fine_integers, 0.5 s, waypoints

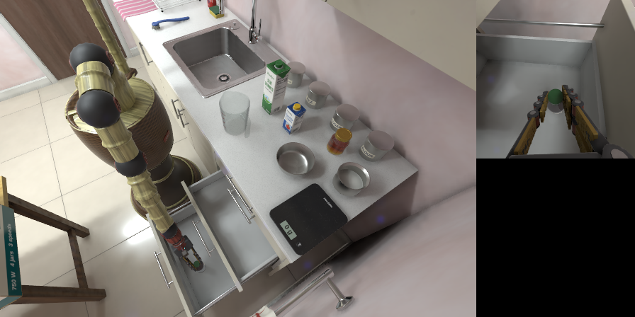R 432 -473 351, 49 -35 -80, -59 -81 0, 30. Camera 693 -564 1680, -12 51 -85, 97 23 -1
43236,-47290,35050,26747,-8678,8893,2952

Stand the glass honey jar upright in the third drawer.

43189,-47141,34844,26768,-8684,8875,6170
